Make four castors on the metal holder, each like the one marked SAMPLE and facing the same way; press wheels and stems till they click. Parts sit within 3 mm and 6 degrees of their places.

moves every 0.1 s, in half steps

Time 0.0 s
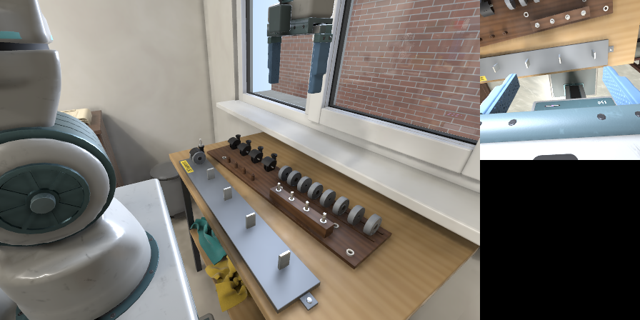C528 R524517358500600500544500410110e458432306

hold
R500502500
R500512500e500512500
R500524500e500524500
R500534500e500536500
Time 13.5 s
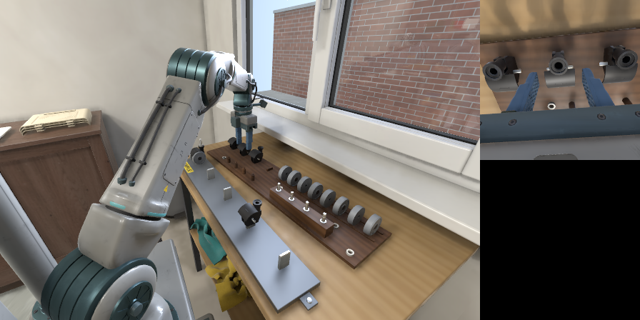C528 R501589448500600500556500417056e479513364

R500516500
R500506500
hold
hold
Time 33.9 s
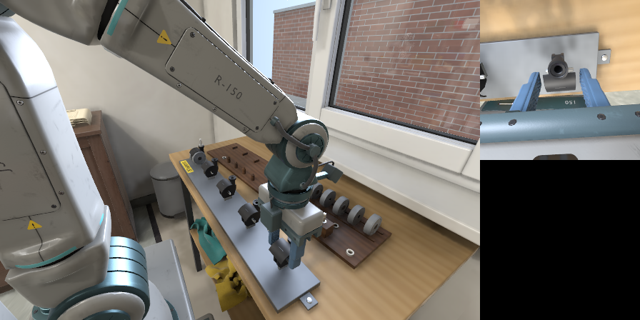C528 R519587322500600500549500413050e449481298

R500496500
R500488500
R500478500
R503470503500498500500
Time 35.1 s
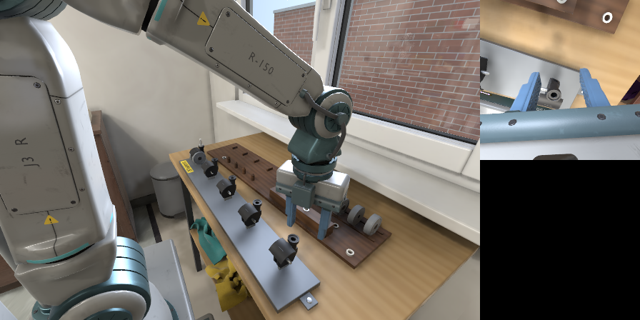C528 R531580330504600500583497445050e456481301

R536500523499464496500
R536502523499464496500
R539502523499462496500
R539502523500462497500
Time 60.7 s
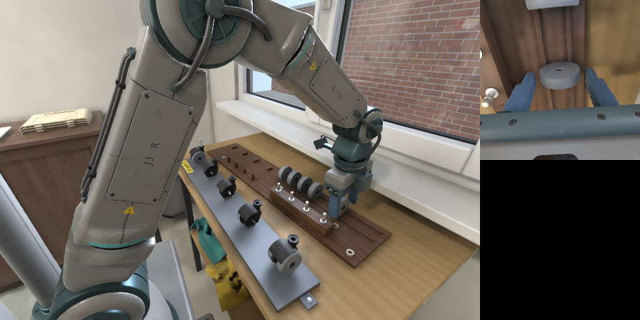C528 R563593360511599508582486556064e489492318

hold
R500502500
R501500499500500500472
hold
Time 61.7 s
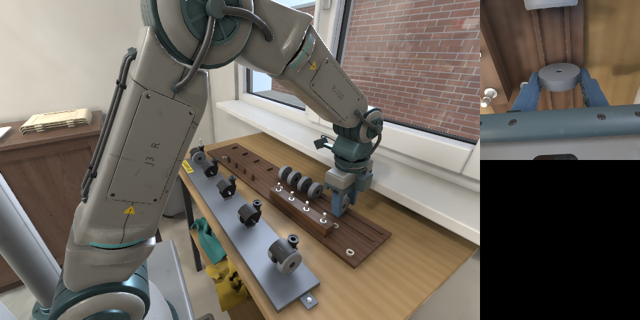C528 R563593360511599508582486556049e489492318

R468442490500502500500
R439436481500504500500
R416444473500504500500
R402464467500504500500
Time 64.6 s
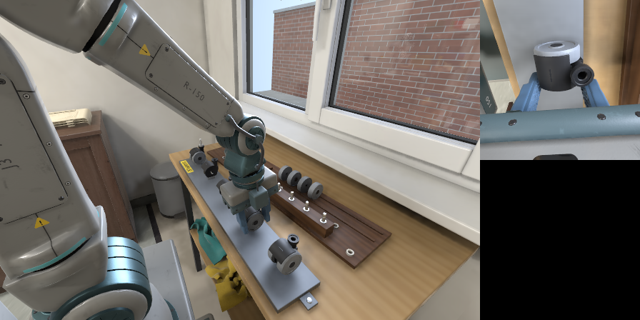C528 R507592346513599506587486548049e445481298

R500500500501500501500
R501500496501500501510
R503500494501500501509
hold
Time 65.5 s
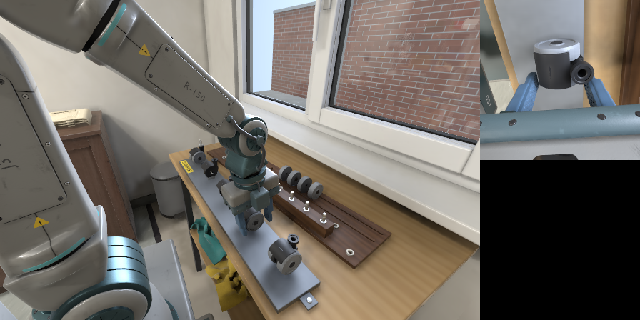C528 R507591345512599507586486548058e444481298

R504446499
R513428510500498500500
R529430533500494500500
R547448552500494500506
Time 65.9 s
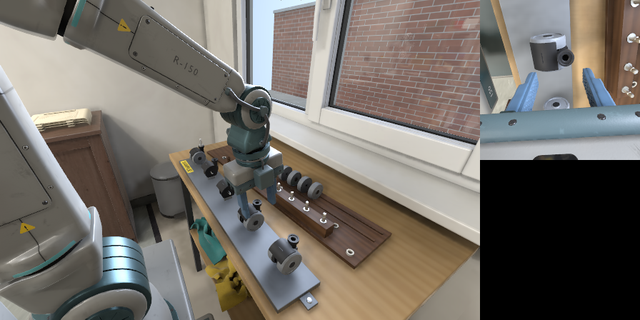C528 R509580346512599507586486549058e440481296

R561478566500496500500
R565500573500496500500
R568514576500496500500
R568516576500496500500
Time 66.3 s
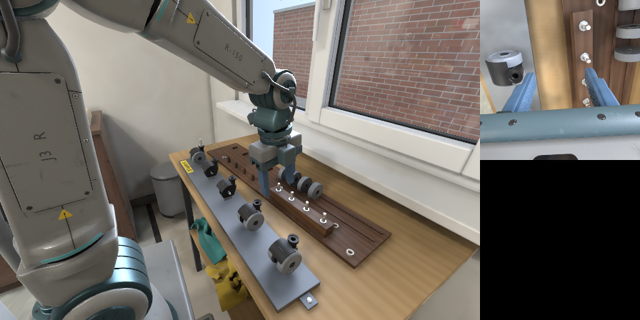C528 R523577362511599507584487553064e456481305

R568516576
R568516576501496499500
R564516572
R558514566501496499500
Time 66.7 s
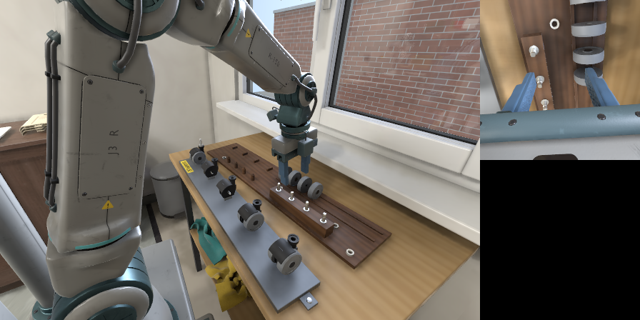C528 R537580378511599508583487554064e473486317

R546510550
R529506533
R513502513
R504500504
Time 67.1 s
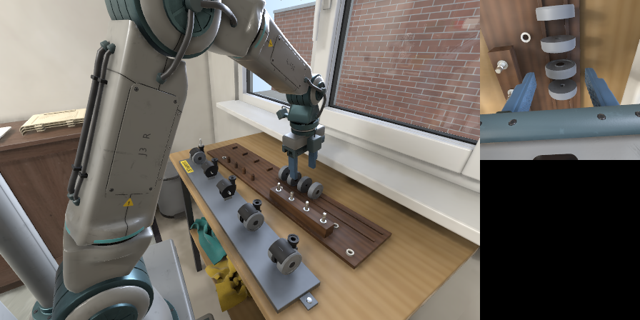C528 R543581386511599508582486555064e481489323

hold
hold
R501526501
R504550504
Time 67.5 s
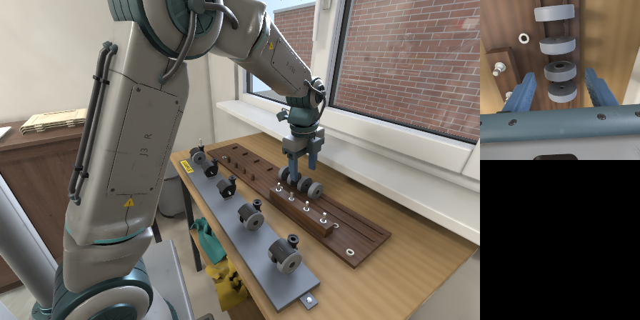C528 R544585386511599508582486555064e481490323

R506558506
R504544504
R504528501
R503516500
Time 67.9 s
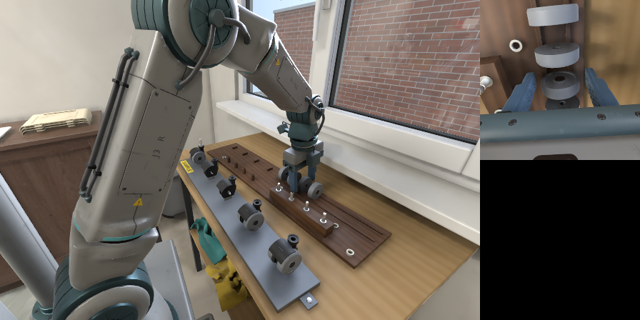C528 R545593387511599508582486555064e485492326

hold
R500502500
hold
R500500500500500500472
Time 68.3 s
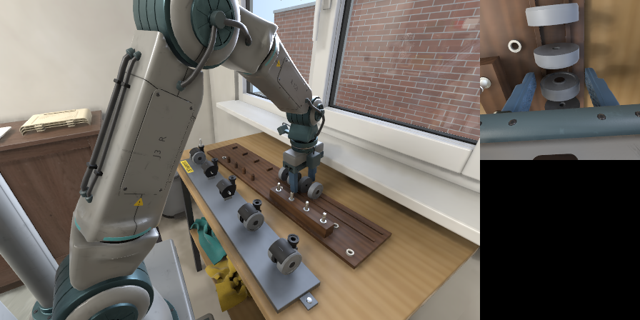C528 R545594387511599508582486555059e486492326

hold
hold
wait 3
R500482500
R500460500
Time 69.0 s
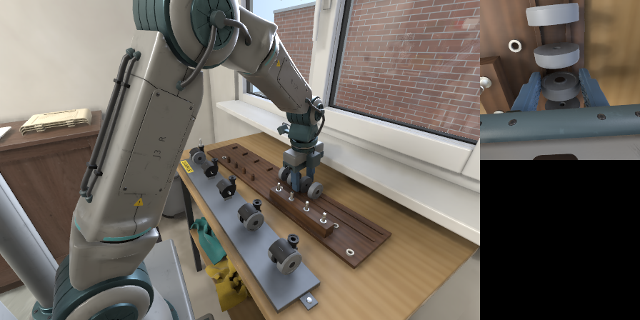C528 R545593387511599508582486555049e485492326

R500428500
R497406500500502500500
R489392500
R472396500499502501500
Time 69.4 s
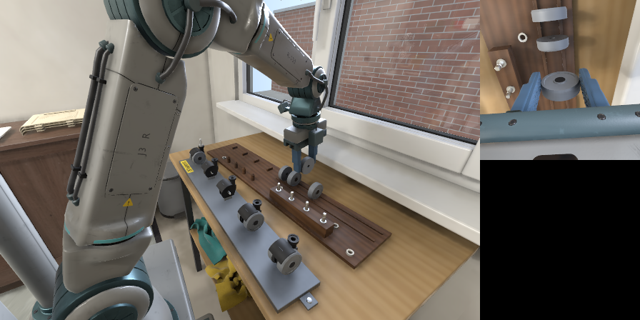C528 R544575387512599508583486555049e479489322

R442422500499504501500
R412454501
R392484501500504500500
R387502501
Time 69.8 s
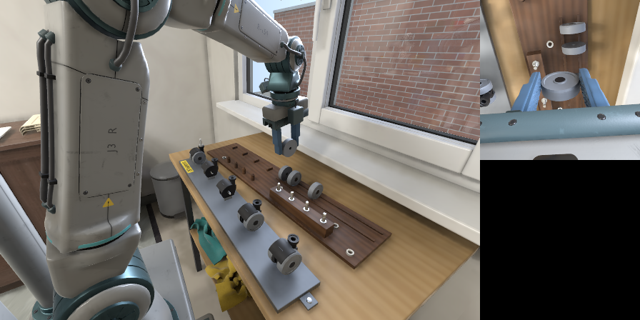C528 R530563387512599508584486553049e467484316

R385510502500502500500
R387510504500502500500
R387510501499502501500
R390516501499502501500
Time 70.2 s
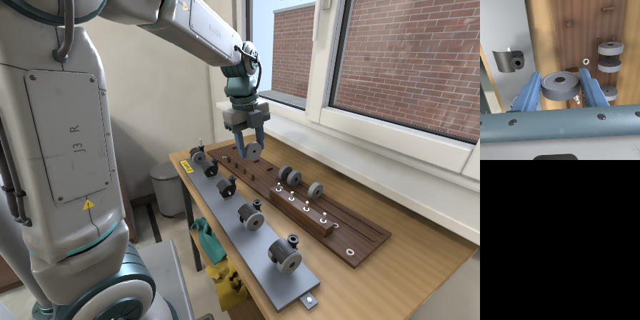C528 R507565387512599507585485551049e456482309

R397534503500504500500
R409554501
R439578500
R467592501500502503500
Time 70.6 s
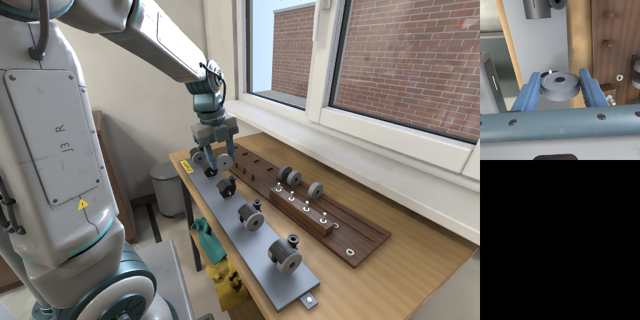C528 R485576387513599507586485550049e452481307

R487580501
R496552499
R499524499
hold
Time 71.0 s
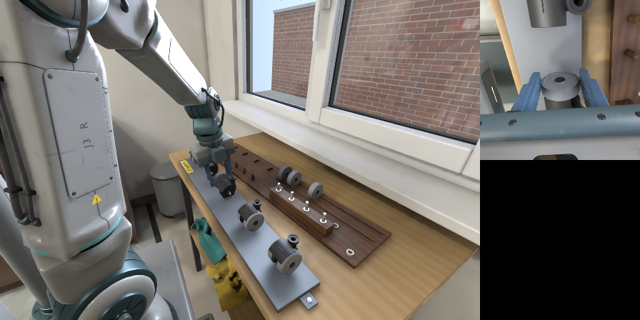C528 R483589387512599507586487549049e456482312

hold
hold
hold
R501506499
R503512497499502499500
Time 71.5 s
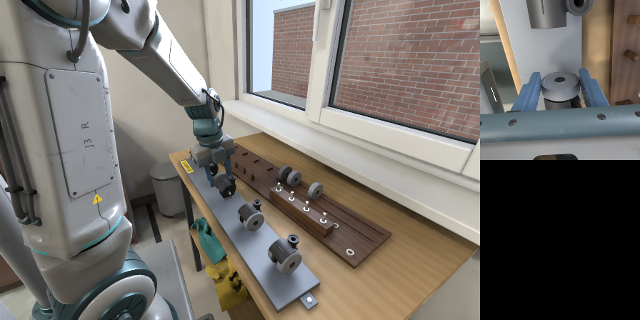C528 R483589387512599507586487549049e456482312

R504516496
R504514496
R504508493
R504504490
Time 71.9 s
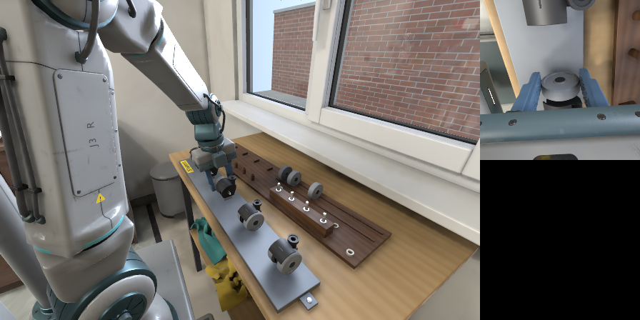C528 R484592386512599506587486548049e457482314

R506500486
R509500483
R512498480
R512498480
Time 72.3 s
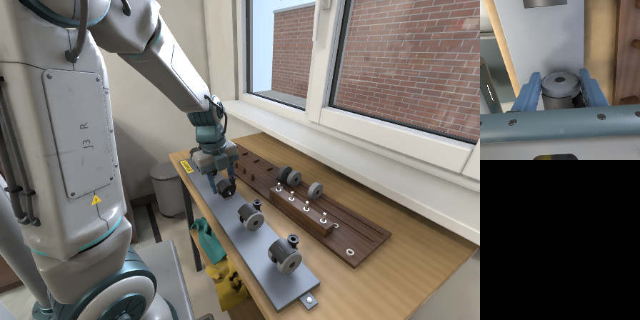C528 R486592383512599506587486548049e456482312

R507500487
R503500492
R500500497
R497500503499502499510
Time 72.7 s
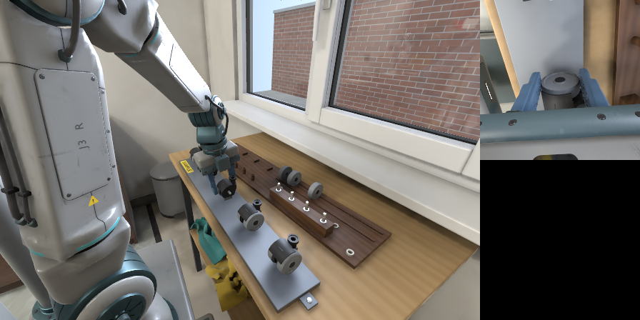C528 R486592382512599507586486548049e455482311

R499500504499500499509
R499500504
R499500501
R497500500
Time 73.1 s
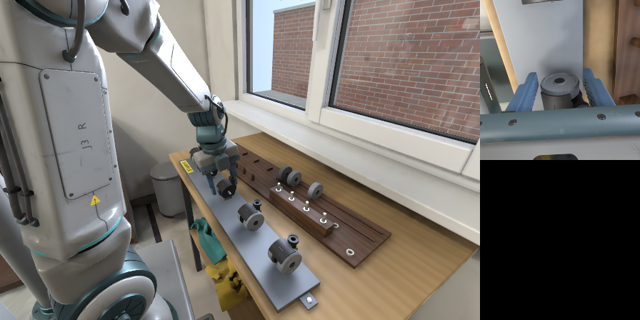C528 R486592383513599506587486548058e456482311

hold
hold
hold
R499488501
R497474503
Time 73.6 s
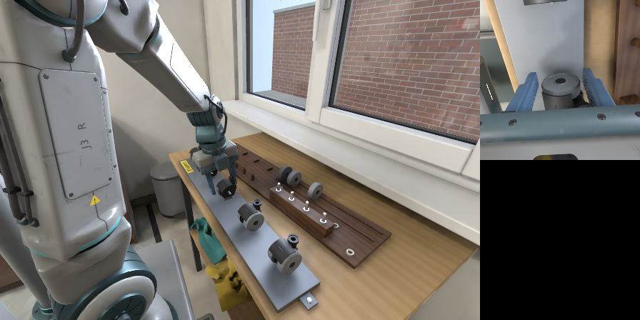C528 R486591383513599506586486548058e455482311

R510450502
R528430498500498500500
R554428492
R572440488500496500500
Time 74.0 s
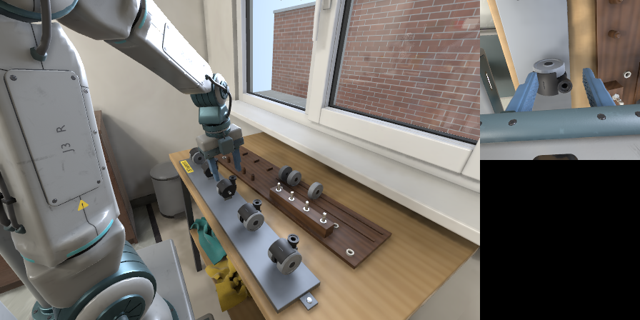C528 R491578382513599507586486549058e452481307

R591464487499496501500
R598482486500496500506
R601498486500496500500
R601502486
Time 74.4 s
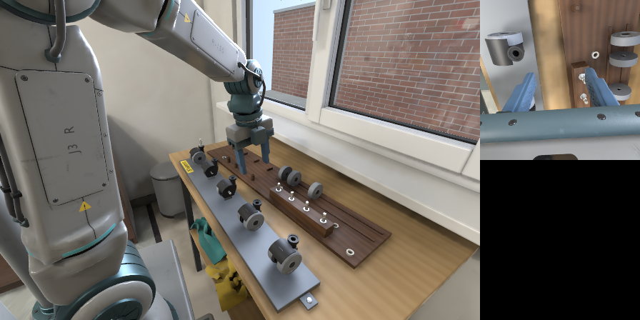C528 R511573380512599507584486552064e458482309

R602506485500498500500
R602506485500496500500
R602506485
R601508486501498499500
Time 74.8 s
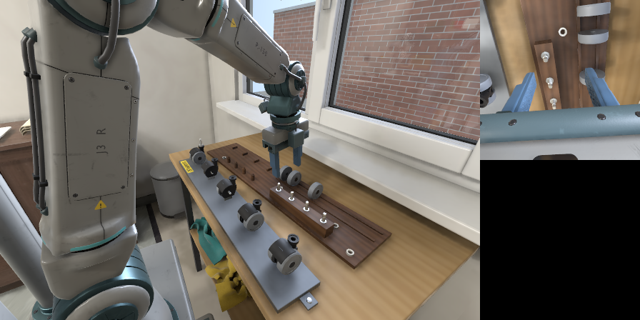C528 R532575377511599507583487554064e469484315

R594516487501496499500
R582526487
R558530491500498500500
R531526495
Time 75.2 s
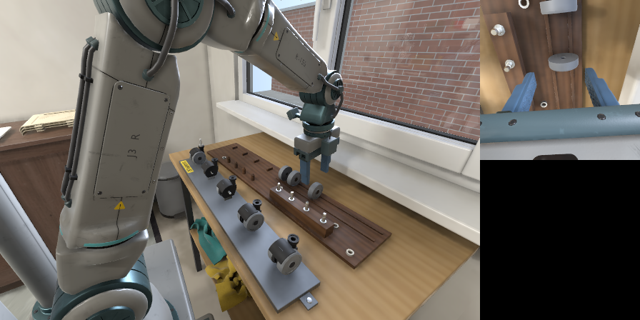C528 R549579375511599508582487555064e480488319

R513514499
hold
R500500500
hold
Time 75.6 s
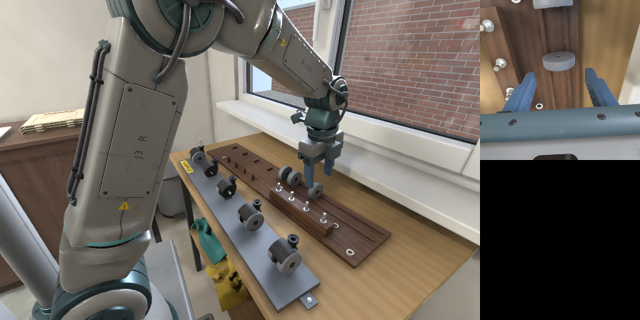C528 R551581375511599508582487555064e482489319

R500504500
R501526501
R503550503
R504556504
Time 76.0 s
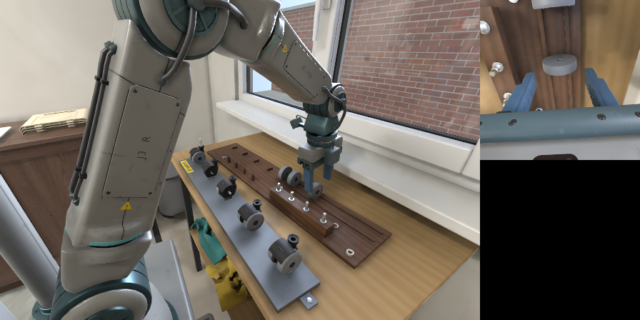C528 R551586376511599508582486555064e484490320

R504544504
R503528503
R503516500
R501506499
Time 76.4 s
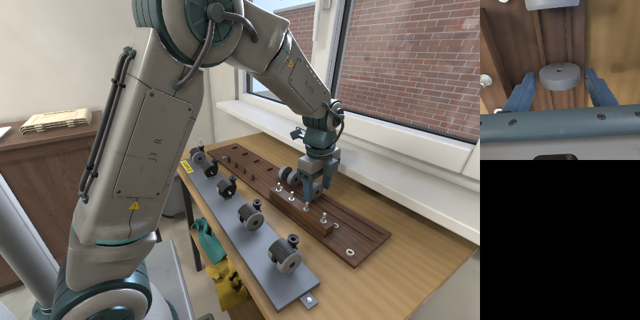C528 R552593376511599508582486555064e487492322

R500502500
hold
R500500500500498500472
hold
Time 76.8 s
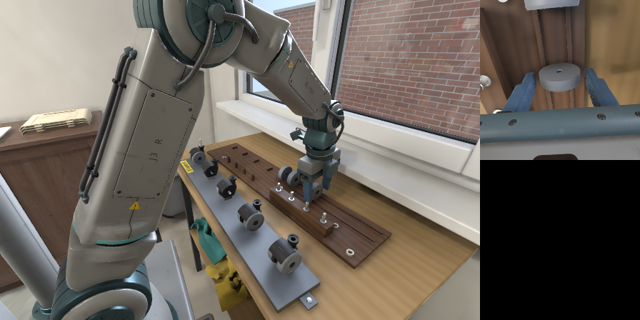C528 R552594376511599508582486556052e487492322

R500500500500500500500
hold
hold
hold
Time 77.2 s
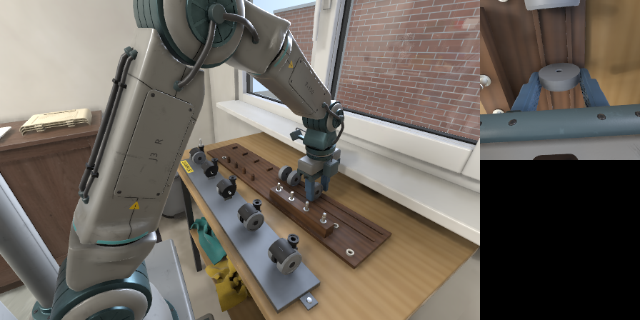C528 R552594376511599508582486556049e487492322

R500482500
R496462499
R468442495500502500500
R435434490500504500500
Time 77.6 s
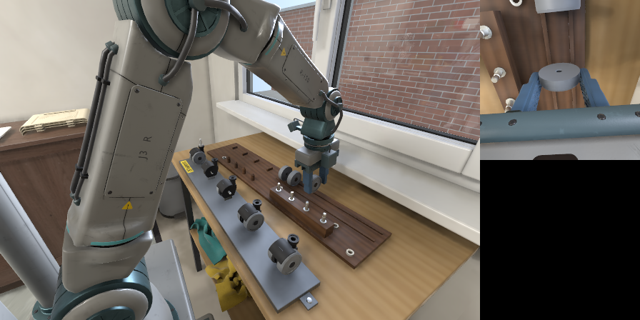C528 R548585376511599508582486555049e483490320

R408442489500504500500
R396464487500504500500
R388488488500504500500
R384502487499504501500
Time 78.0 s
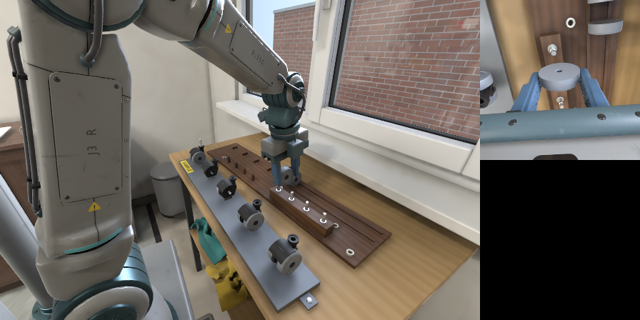C528 R529579373512599508584485553049e465483312

R384512487499504501500
R386518485499504501500
R390526487500504500500
R398532487501504501500
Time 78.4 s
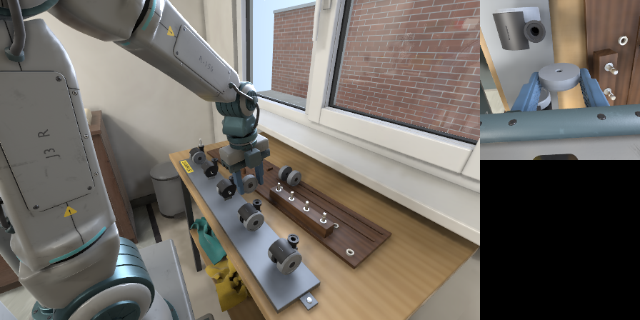C528 R502583369513599507585485550049e452481304

R427534490500504503500
R455528494
R482518498
R494506500500500500500
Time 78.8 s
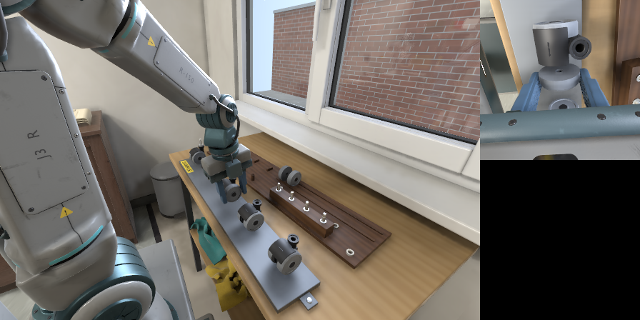C528 R494588368512599507586487549049e448481302

R500500500
hold
R500500500
R500506503
R501512504
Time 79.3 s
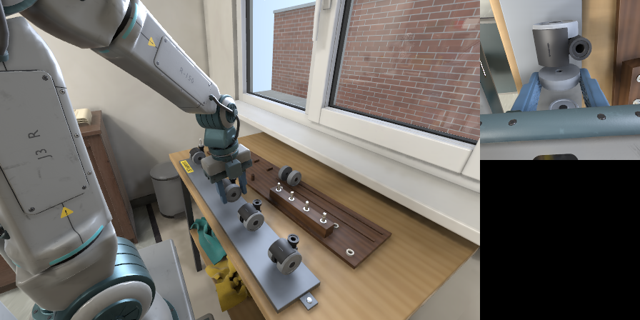C528 R494588368512599507586486549049e449481302

R501516504
R500516506
R497510508
R496504510
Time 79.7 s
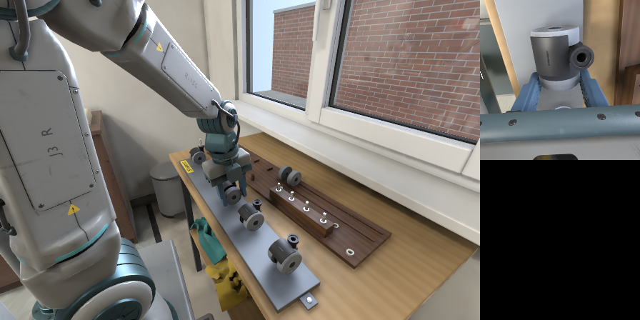C528 R494592369512599506586486549049e451481305

R494500511
R491500514
R490500518
R490498521
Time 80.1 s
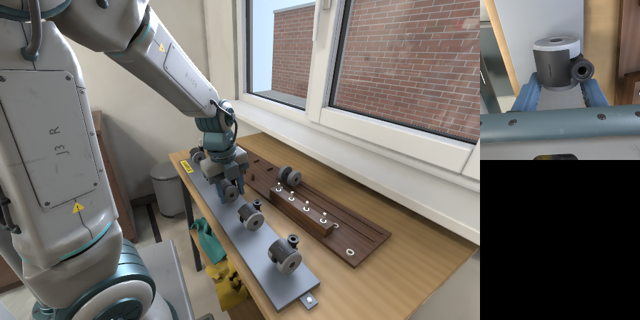C528 R492592372512599506586486549049e452481306

hold
hold
R500500500
R503500494503500500510
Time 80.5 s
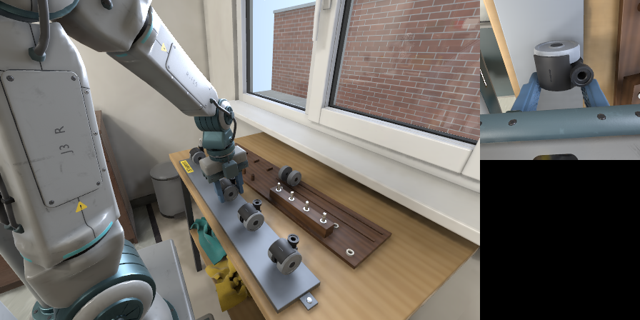C528 R492592373512599506586487549049e452481307

R503500494503500500509
hold
hold
hold
hold
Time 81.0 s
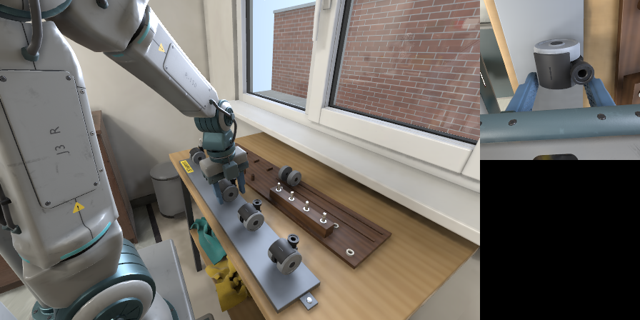C528 R492592372512599507586486549058e452481306

R501488496
R503472494
R511446503500498500500
R525432517500496500506
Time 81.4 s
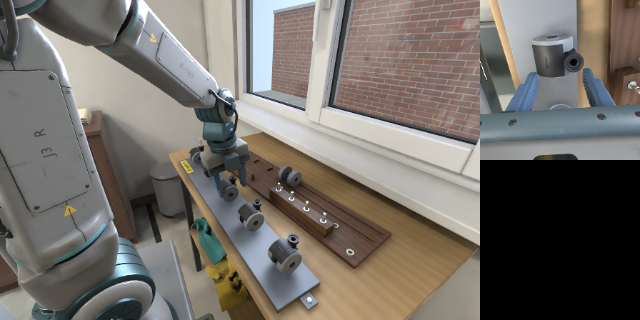C528 R493584373512599507586486550062e449481303

R549442536500496500500
R573468552500496500500
R585492562499496501500
R587506564499496499500
